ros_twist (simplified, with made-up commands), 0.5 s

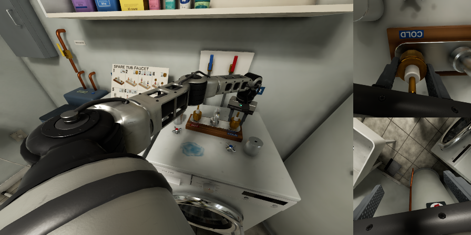R 358 -310 420, 0 0 -100, 0 100 0, 110. L 614 279 86, 0 0 -100, -33 94 0, 47. Base. Head 55 38. Camera 90 71 474, 46 64 -61, 82 -58 0

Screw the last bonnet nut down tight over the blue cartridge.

right_twist: {linear: {x: 0.000, y: 0.000, z: 0.000}, angular: {x: 0.00, y: 0.00, z: 0.00}}
right_gripper: {position: 0.110}
left_twist: {linear: {x: 0.000, y: 0.000, z: 0.000}, angular: {x: 0.00, y: 0.00, z: 0.00}}
left_gripper: {position: 0.058}
cmd_vel: {linear: {x: 0.000, y: 0.000}, angular: {z: 0.000}}
head: {pan: 0.00, tilt: 0.00}
